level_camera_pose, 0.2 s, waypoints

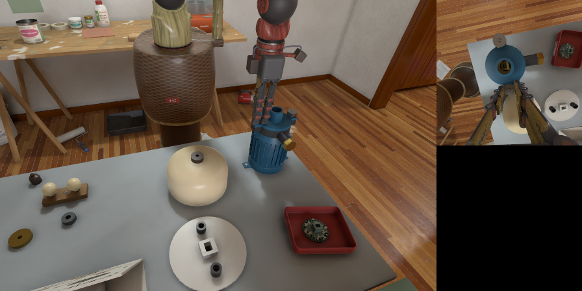R 126 383 595, 0 100 1, 19 1 -98, 26. Base. Camera 583, 2 64 76, 100 -3 0
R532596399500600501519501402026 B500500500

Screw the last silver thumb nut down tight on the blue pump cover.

R532595399500600501519501402035 B501500500
